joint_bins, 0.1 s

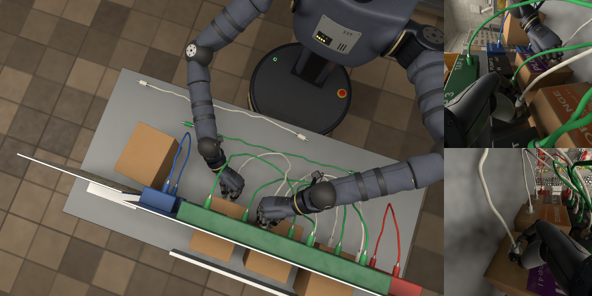R joints 55 27 -64 72 90 -37 -98, 679 -49 55, 71 18 -68, -24 97 0, 7, tips 19 31 124, 16 62 126, 7 45 63, -10 43 55, -22 42 51. L joints 111 30 -122 85 95 -20 -36, 697 84 241, 66 10 -75, -15 99 0, 8, tips 16 -30 124, 15 -61 126, 7 -45 61, -10 -43 55, -22 -42 50. Torso joints 607. Base. Camera 714 -31 1345, -13 -10 -99, -49 87 -2

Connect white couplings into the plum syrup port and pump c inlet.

128 128 128 128 128 128 128 32 128 126 128 128 130 128 128 128 128 128 127 129 128 128 128 128 128 128 128 128 128 128 35 128 129 128 128 126 128 128 128 128 128 128 128 128 128 128 128 128 128 128
